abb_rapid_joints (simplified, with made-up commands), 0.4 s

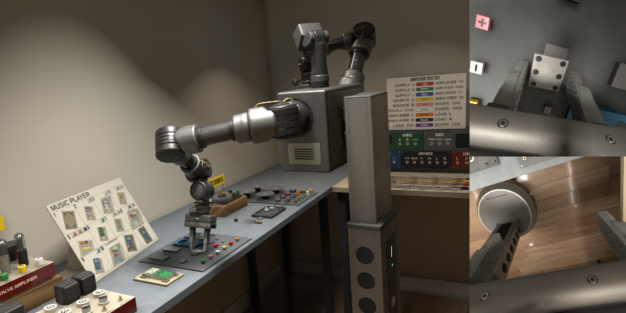R joints 9 135 5 129 -69 43 135, 305 -465 436, 0 0 -100, 0 -100 0, 110. L joints 85 28 -123 107 -74 -17 85, 434 299 19, -1 28 -96, 100 8 1, 47. Torso joints 791. Base. Camera -643 1602 623, 55 -82 -16, -83 -55 -9
T_ROB_R: MoveAbsJ [9.0,135.0,5.2,128.5,-68.8,43.0,135.4], v10, fine, tool0;
T_ROB_R: g_MoveTo 110.0;
T_ROB_L: MoveAbsJ [84.7,28.0,-122.7,106.9,-73.5,-16.9,85.3], v10, fine, tool0;
T_ROB_L: g_MoveTo 46.6;
Set_torso [791.0];
Set_base [0.0,0.0,0.0];

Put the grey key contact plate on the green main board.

T_ROB_L: MoveAbsJ [84.6,28.0,-122.7,106.9,-73.5,-17.0,85.3], v10, fine, tool0;
T_ROB_L: g_MoveTo 36.6;
Set_base [0.1,0.0,0.0];
